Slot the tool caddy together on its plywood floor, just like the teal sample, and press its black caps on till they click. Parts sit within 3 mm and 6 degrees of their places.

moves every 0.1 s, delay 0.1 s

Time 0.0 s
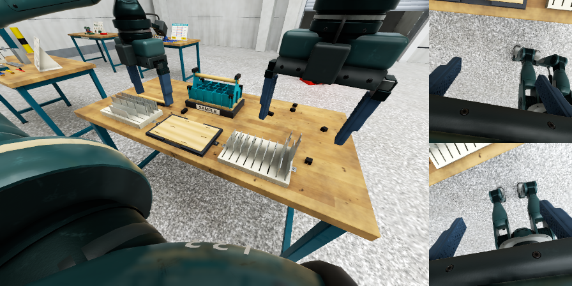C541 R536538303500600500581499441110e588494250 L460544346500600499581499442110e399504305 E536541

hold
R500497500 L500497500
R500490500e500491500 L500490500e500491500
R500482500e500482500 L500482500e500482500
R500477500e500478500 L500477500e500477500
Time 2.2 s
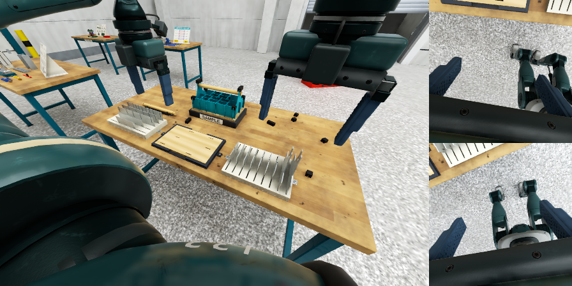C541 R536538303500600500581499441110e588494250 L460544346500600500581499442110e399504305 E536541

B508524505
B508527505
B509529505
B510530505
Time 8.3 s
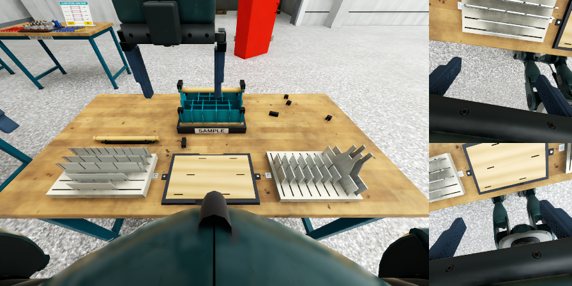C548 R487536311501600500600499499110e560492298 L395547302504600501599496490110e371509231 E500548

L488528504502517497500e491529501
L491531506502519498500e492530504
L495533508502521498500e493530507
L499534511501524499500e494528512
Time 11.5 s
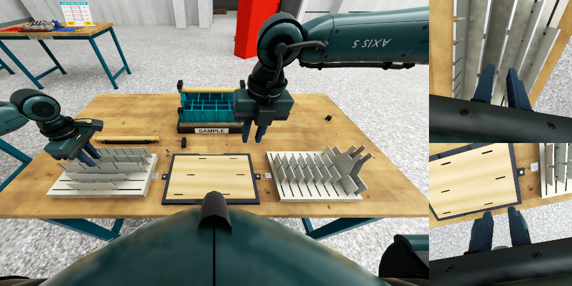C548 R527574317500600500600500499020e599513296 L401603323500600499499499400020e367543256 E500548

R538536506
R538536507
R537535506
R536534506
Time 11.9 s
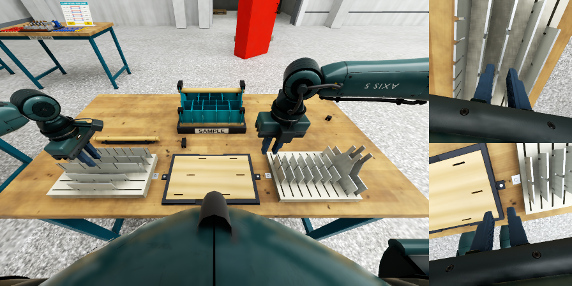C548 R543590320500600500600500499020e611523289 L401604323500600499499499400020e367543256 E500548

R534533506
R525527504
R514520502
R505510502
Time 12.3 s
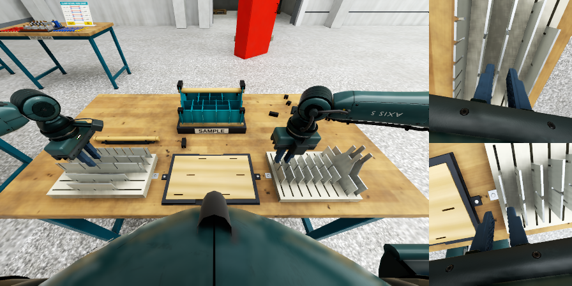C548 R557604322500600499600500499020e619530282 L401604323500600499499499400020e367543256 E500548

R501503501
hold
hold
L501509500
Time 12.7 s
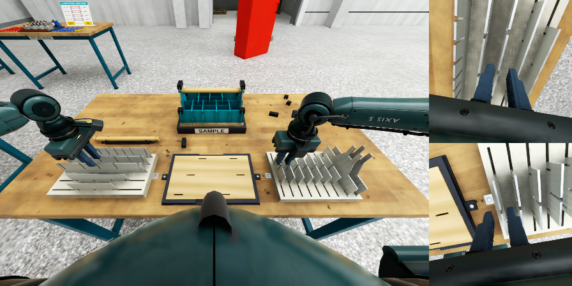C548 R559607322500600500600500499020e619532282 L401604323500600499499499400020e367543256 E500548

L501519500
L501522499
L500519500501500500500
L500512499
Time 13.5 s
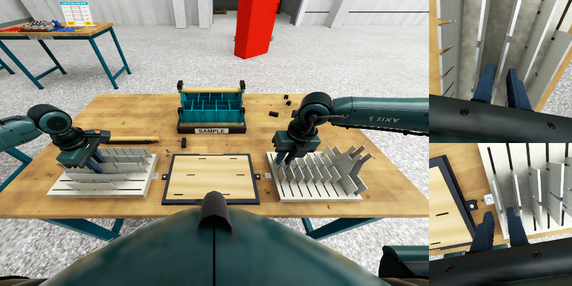C548 R559607322500600500600500499020e619532282 L401613323500600500499500400020e368545256 E500548

L500500500
hold
L500499500
L500490500
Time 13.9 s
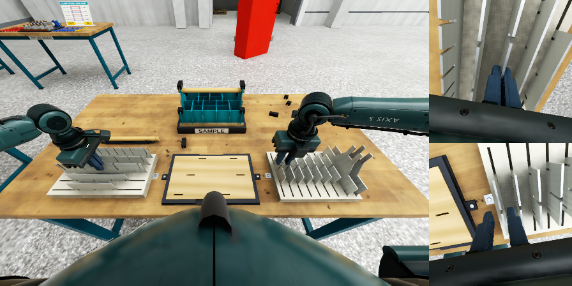C548 R559607322500600500600500499020e619532282 L401613323500600500499500400003e368545256 E500548

L501478500
L504464500
L509455502
L522458504
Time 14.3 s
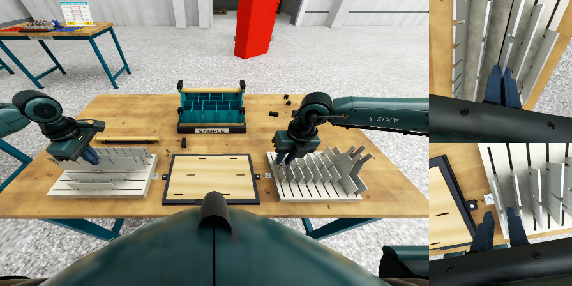C548 R559607322500600500600500499020e619532282 L403601323500600500499500400003e367544256 E500548

L536466507
L545476509e511500533
L549484510e515501537
L551491510e519504539
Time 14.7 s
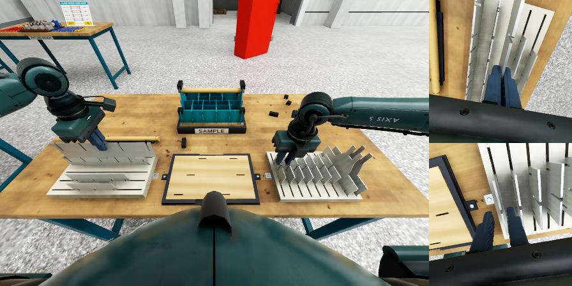C548 R559607322500600500600500499020e619532282 L419588326500600500499500400003e371543266 E500548

L552496510e523504540
L552499510e525502539
Re499497500 L552500509
L552499509
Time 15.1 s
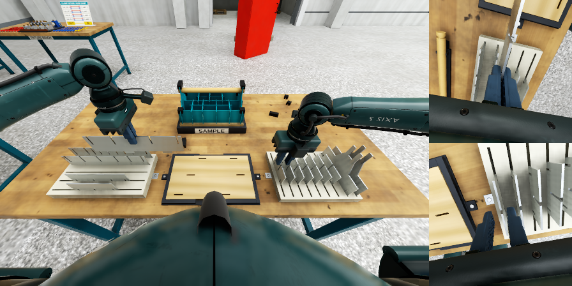C548 R559606322500600500600500499020e619531282 L441586330500600500499500400003e381544283 E500548

L552499510
L552500510
L552500510
L551501510
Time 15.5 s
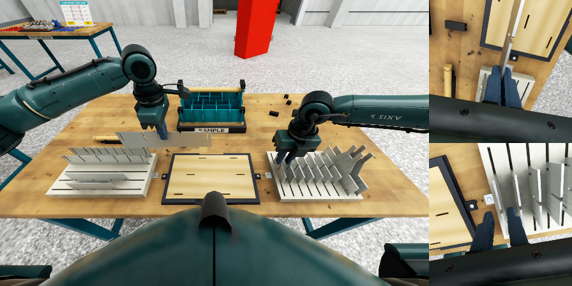C548 R559606322500600500600500499020e619530282 L464586334500600500499500400003e396545299 E500548

L550504509
L546516508
L541528508
L537533507
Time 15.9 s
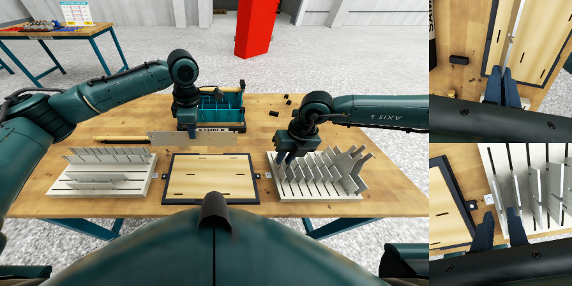C548 R559606322500600500600500499020e619530282 L485591338499600500499500400003e415547309 E500548

L533533506
L522529504
L510523502e509508500
L502512501e503502500
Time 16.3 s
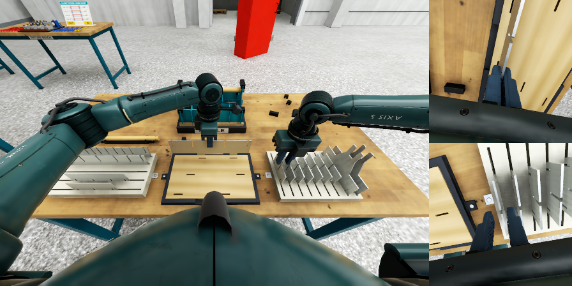C548 R559606322500600500600500499020e619530282 L497603339499600500499500400003e427553311 E500548

hold
hold
hold
L500503500
L500507499
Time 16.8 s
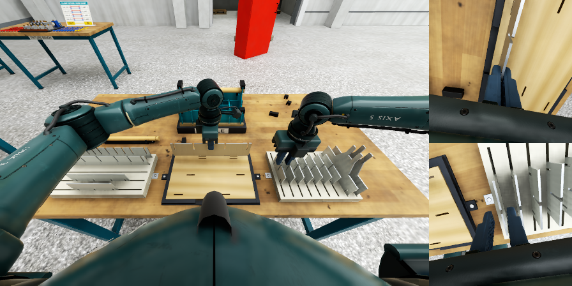C548 R559606322500600500600500499020e619530282 L498607340500600500499500400003e428554311 E500548

L500509499
L500509500
L500509500
L500508500
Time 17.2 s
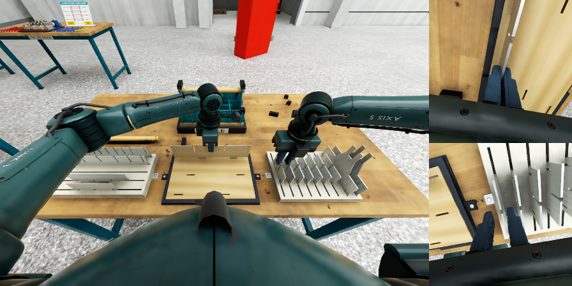C548 R559606322500600500600500499020e619530282 L498610340500600500499500400003e428556311 E500548

L500504500
hold
hold
L500502500500500500518
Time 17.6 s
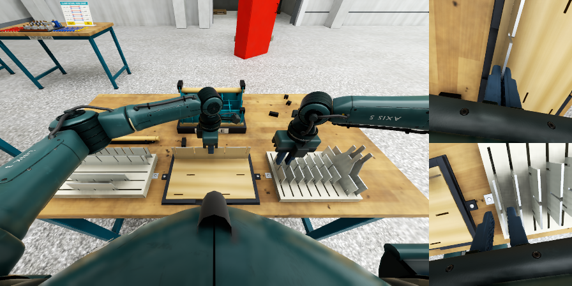C548 R559606322500600500600500499020e619530282 L498612340500600500499500400003e428557311 E500548

hold
hold
hold
hold
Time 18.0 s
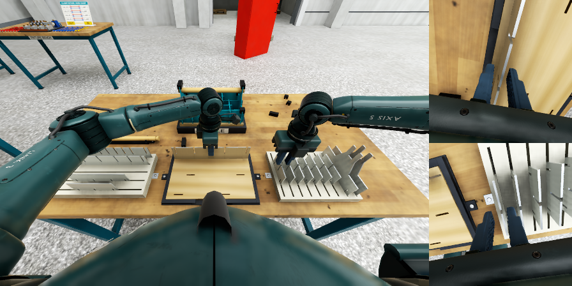C548 R559606322500600500600500499020e619530282 L498613340500600500499500400021e428557310 E500548

hold
L500494500
L500484500
L497473500
L491463500
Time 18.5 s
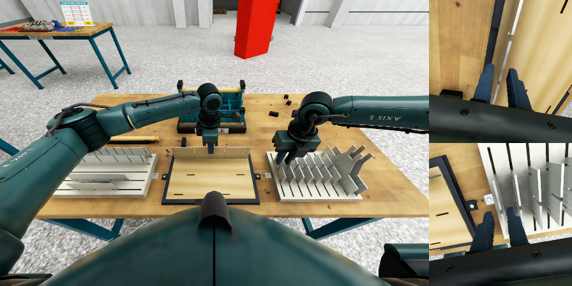C548 R559606322500600500600500499020e619530282 L498608340500600500499500400021e428556311 E500548

L478467500
L462485500
L451499500
L448504499e456499482
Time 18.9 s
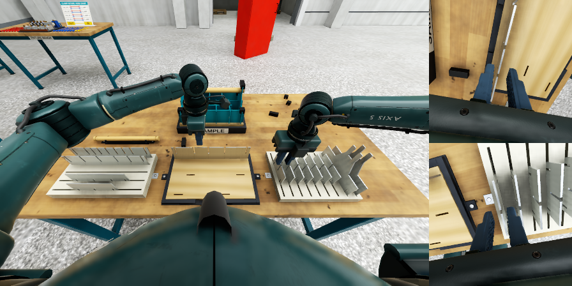C548 R559606322500600500600500499020e619530282 L488597340500600501499501400021e419551310 E500548

L448504499e458496480
L449504500
L449504500
L448503499
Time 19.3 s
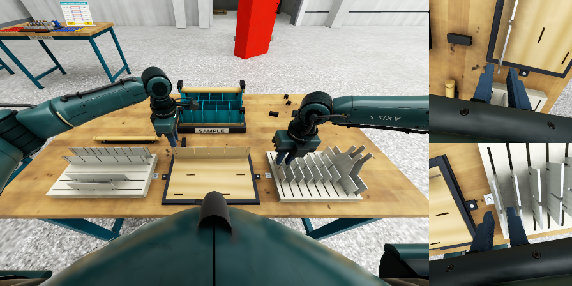C548 R559606322500600500600500499020e619530282 L466599340500600500499500400021e401550301 E500548

L448503499
L449502499
L448501500
L448501500
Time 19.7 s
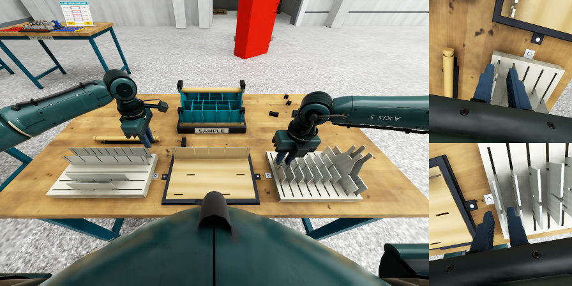C548 R559606322500600500600500499020e619530282 L440600340500600500499500400021e387550289 E500548

L448501500
L448501500
L450501499e485493477
L451501499499500500500e488491481
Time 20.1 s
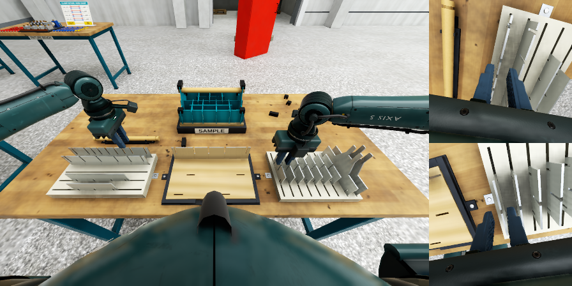C548 R559606322500600500600500499020e619530282 L417601340500600500499500400021e377548278 E500548

L459503500
L473507500
L486507500
L495504500
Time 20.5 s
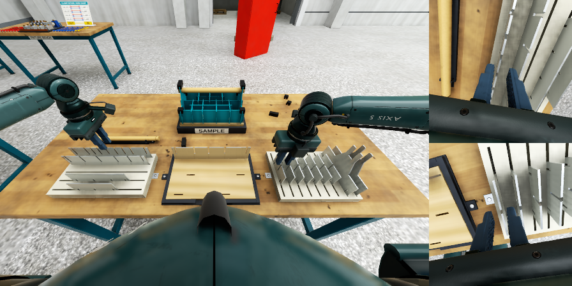C548 R559606322500600500600500499020e619530282 L402603340501600499499499400021e373546271 E500548

hold
hold
hold
L500509500
L500519500
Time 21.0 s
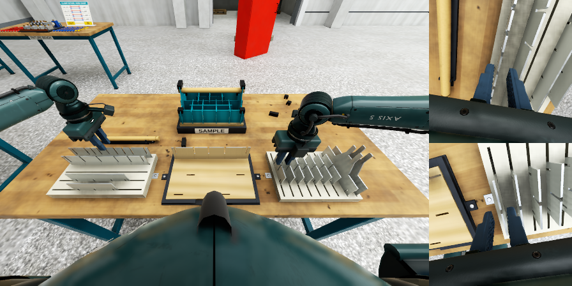C548 R559606322500600500600500499020e619530282 L401603340500600499499499400021e373546270 E500548

L500522500
L500519500
L501511500
hold
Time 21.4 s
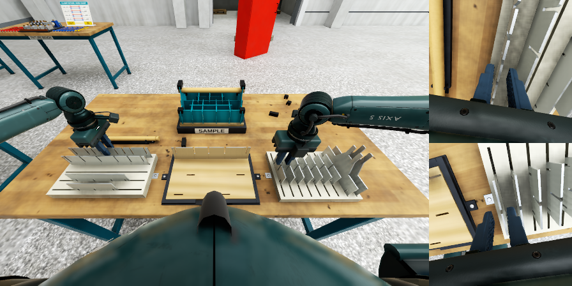C548 R559606322500600500600500499020e619530282 L401612340500600499499499400021e373548271 E500548

hold
L500500500501500501480
hold
L500500500500500500500
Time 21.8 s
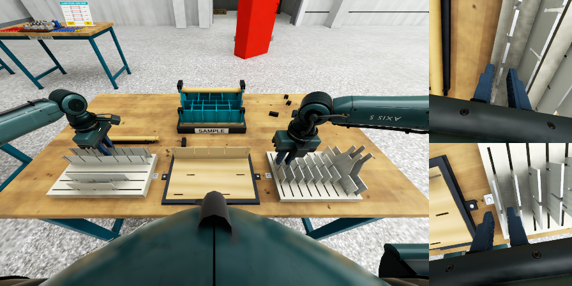C548 R559606322500600500600500499020e619530282 L402613340500600500499500400018e373549271 E500548

hold
L500498500
L500489500
L501478500
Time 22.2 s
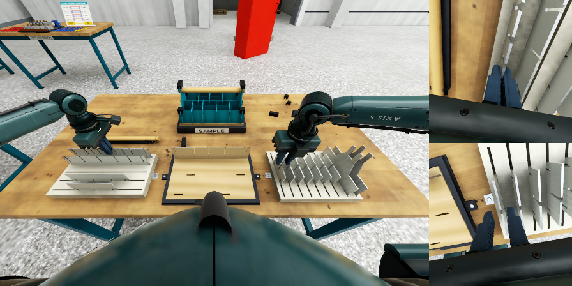C548 R559606322500600500600500499020e619530282 L402613340500600500499500400003e373549271 E500548

L504465499
L509455498
L521457496
L534465494
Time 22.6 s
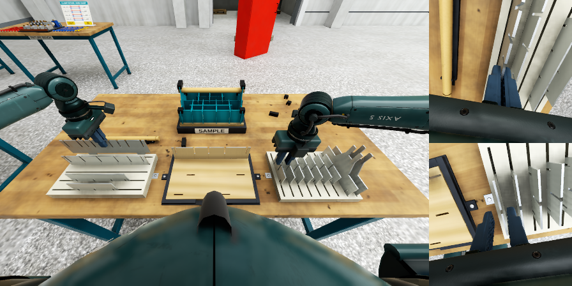C548 R559606322500600500600500499020e619530282 L404599340500600500499500400003e373545270 E500548

L543475492
L547482492e510494519
L550491491
L551497491
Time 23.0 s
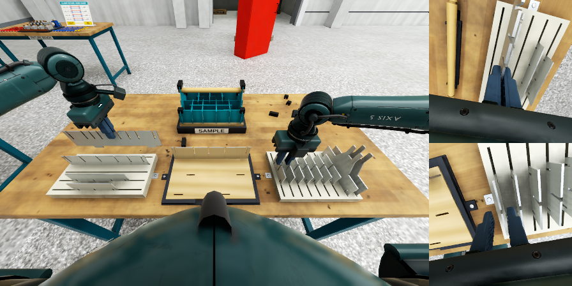C548 R559606322500600500600500499020e619530282 L421586336500600500499500400003e376543277 E500548

L552500490
L552500490
L552500490
L552501490
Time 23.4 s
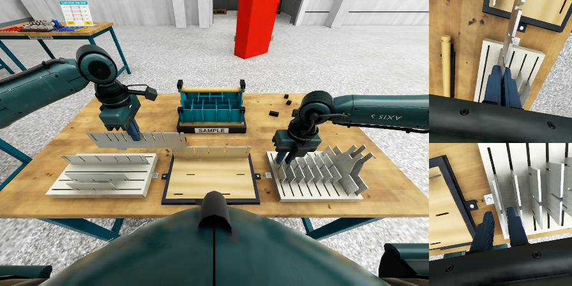C548 R559606322500600500600500499020e619530282 L443585332499600500499500400003e384544287 E500548

L552501491
L551501491e534501527
L551505491e535500525
L550511491
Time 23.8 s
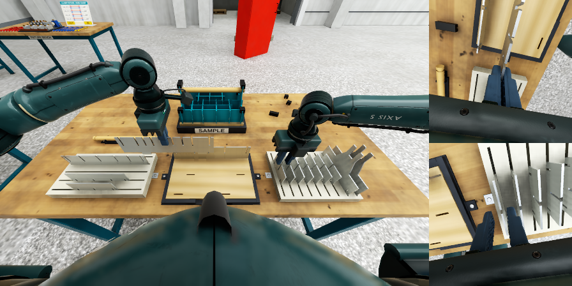C548 R559606322500600500600500499020e619530282 L466586327499600500499500400003e398545300 E500548

L547519491
L544525491
L540529492
L536529494
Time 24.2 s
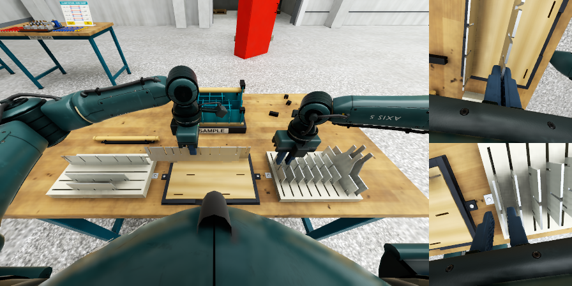C548 R559606322500600500600500499020e619530282 L484593323499600500499500400003e414549308 E500548

L523526496
L511520498
L503511499
hold
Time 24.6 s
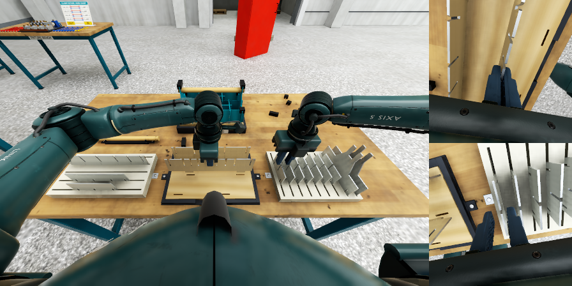C548 R559606322500600500600500499020e619530282 L497605321499600500499500400003e423555310 E500548

hold
hold
L499503500
L500507500
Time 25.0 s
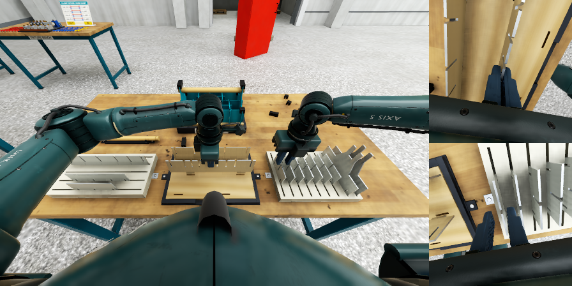C548 R559606322500600500600500499020e619530282 L498606321500600500499500400003e423556310 E500548

L500509500
L500508500
L500508500
L500508500
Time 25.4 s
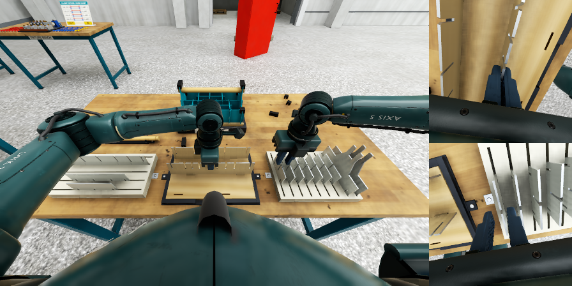C548 R559606322500600500600500499020e619530282 L498610321500600500499500400003e423557309 E500548

hold
L500501500
hold
hold
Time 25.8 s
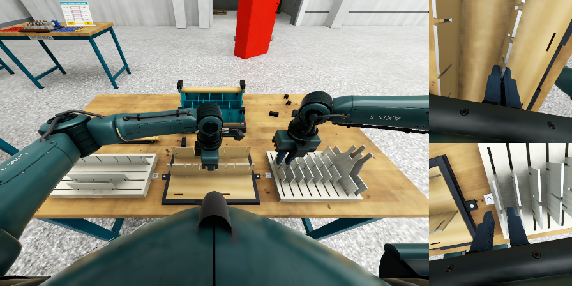C548 R559606322500600500600500499020e619530282 L498612321500600500499500400003e423558309 E500548

L500501500500500500518
L500502500
hold
L500500500
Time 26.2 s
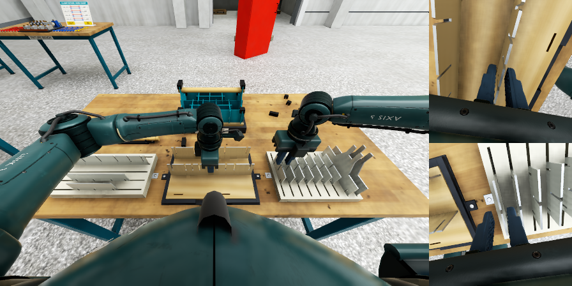C548 R559606322500600500600500499020e619530282 L498612321500600500499500400019e423559309 E500548

hold
L500493500
L500482500
L496470501500496500500
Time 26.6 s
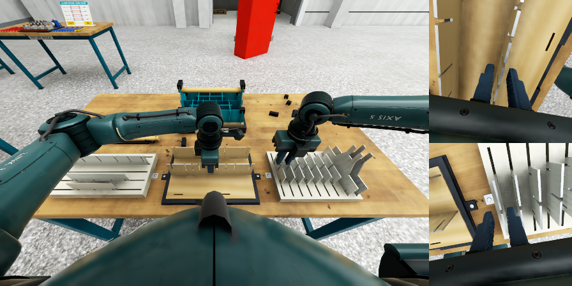C548 R559606322500600500600500499020e619530282 L498610321500600500499500400021e423558309 E500548

L489462501500490500500
L477470502500479500500e480484497
L464488504499466500500e468492490
L455500505499459500500
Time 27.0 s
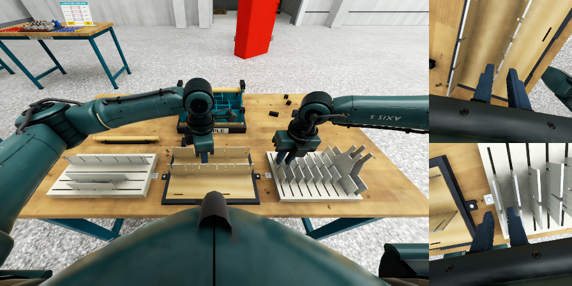C548 R559606322500600500600500499020e619530282 L490597322500600500522500403021e418552309 E500548

L453503504500457500500
L454504504500457501500
L455504504499457501500
L455504504499457500500
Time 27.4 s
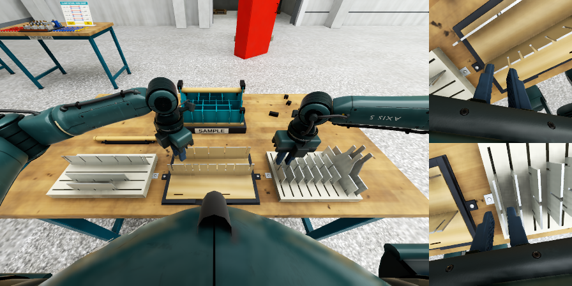C548 R559606322500600500600500499020e619530282 L473598324500600500571500430021e402553301 E500548

L455503504500457500500
L454503505500457500500
L454502505500457500500
L454502504500457500500e475492472
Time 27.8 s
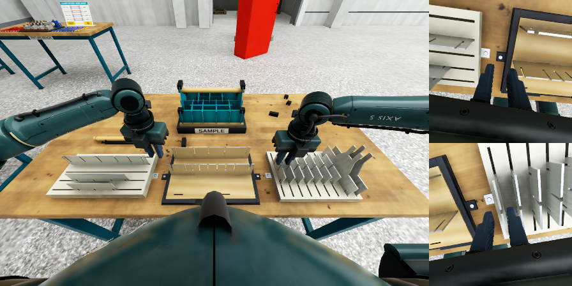C548 R559606322500600500600500499020e619530282 L450600326500600499600500496021e387553289 E500548

L455501505500457501500
L455501505500458501500
L455501504500458500500
L454501504500457500500
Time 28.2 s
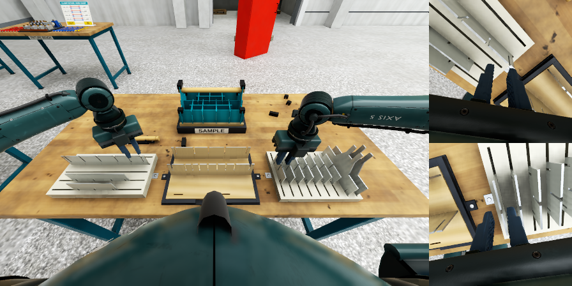C548 R559606322500600500600500499020e619530282 L431600328500600499582500558021e377550278 E500548

L454501505500457500500
L455501505500458500500
L457501504500459501500
L465503503500467501500
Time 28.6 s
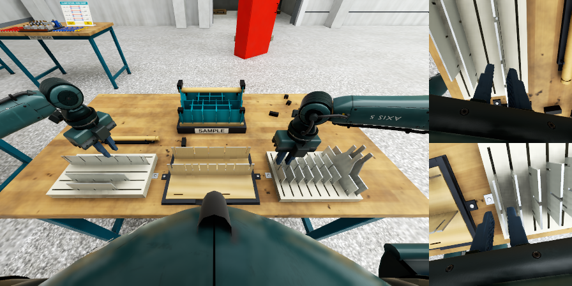C548 R559606322500600500600500499020e619530282 L413601330501600499538500593021e372548267 E500548

L476507502500478500500
L487507501500488500500
hold
hold
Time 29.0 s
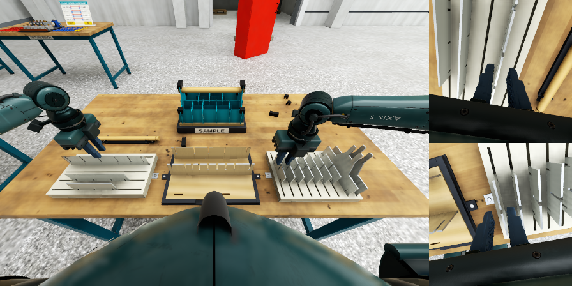C548 R559606322500600500600500499020e619530282 L401603331500600499501501600021e370547263 E500548

hold
L500500501
L500502501
L500511500
L500519500
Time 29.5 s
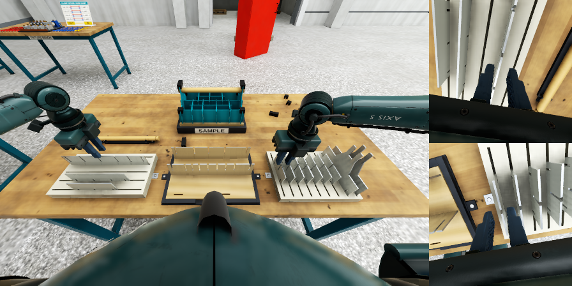C548 R559606322500600500600500499020e619530282 L401603332500600499501501600021e370547263 E500548

L500521500
L501518500501500500480
L501511500
L500503500
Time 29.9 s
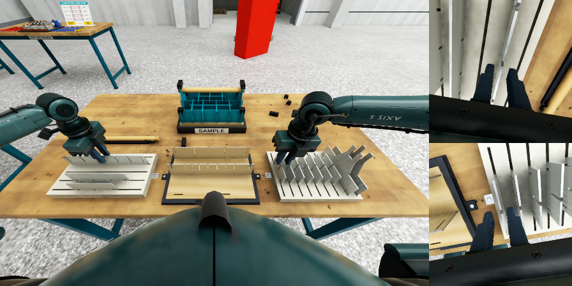C548 R559606322500600500600500499020e619530282 L402612331500600499501501600018e370550263 E500548

hold
hold
hold
L500497500
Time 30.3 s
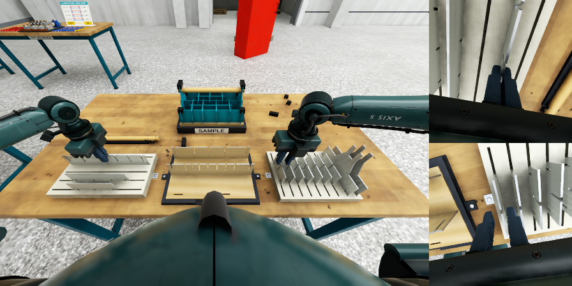C548 R559606322500600500600500499020e619530282 L402613331500600500501500600003e370550263 E500548

L500488500e499493500
L501476500500501500500
L504462499500503500500
L510455497500509500500
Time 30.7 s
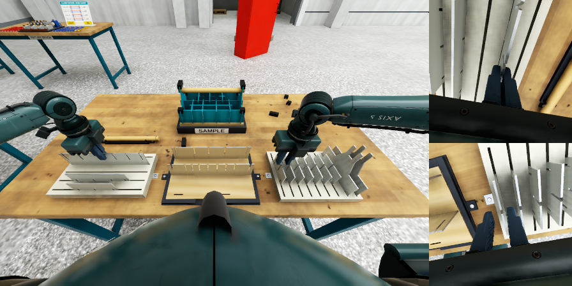C548 R559606322500600500600500499020e619530282 L402608331500600500502500600003e370548263 E500548

L523459493500522500500
L536469490499533500500
L543481488499539501500
L545490487500542500500
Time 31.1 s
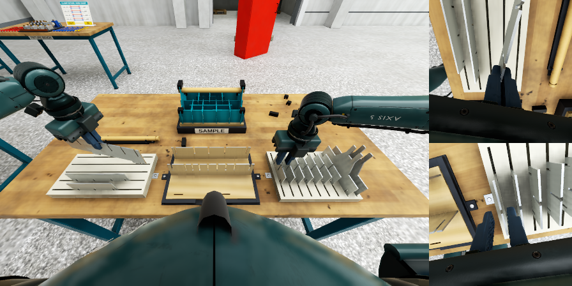C548 R559606322500600500600500499020e619530282 L411591329500600500532500595003e371545266 E500548

L545495487500543500500
L545496487500542500500e511501522
L546496487500542500500e513500524
L546496486499543499500
